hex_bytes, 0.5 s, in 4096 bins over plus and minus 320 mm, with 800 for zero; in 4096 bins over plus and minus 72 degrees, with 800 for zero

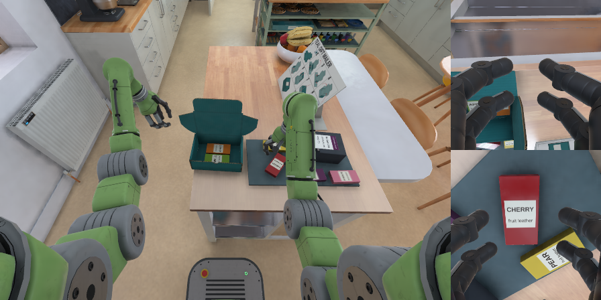R 213 626 414, -1 100 0, -79 -1 61, 64, tips 18 -41 147, 18 38 147, -18 39 147, -18 -38 147. L -254 575 553, 28 95 13, 0 -14 99, 23, tips 19 19 146, 18 -20 147, -18 -20 147, -18 20 147. Base. Head 0 55. Camera 731, 0 82 57, 100 0 0

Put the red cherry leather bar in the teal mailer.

7E87DC8C18077FD8157D6800800800800800800800800800800800800800800800800800800D0D800800800800800800800800800800800800800800800800800
